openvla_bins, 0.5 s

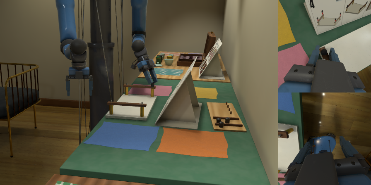R -285 2 1620, -2 97 26, -99 3 -17, 94. L 78 -66 1922, 38 91 -16, -71 18 -68, 34. Base. Camera 1338, 2 -97 -26

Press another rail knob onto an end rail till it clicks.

128 128 128 128 128 128 255 128 119 126 128 128 128 93 128 128 128
